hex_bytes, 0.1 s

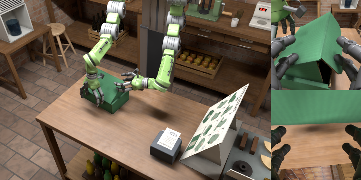R -254 991 1019, -10 99 -14, 79 0 -61, 100, tips 19 -58 147, 18 58 147, -18 58 147, -18 -57 147. L -90 919 1087, -88 26 39, 42 5 91, 69, tips 19 42 146, 18 -43 147, -18 -40 147, -18 42 146. Base. Camera 1071, 0 67 74, 100 1 0

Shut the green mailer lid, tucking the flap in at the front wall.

8167FB7F980080080034980080080080080080080080080080080080080981B8127AF80A8F1745800800800800800800800800800800800800800800800
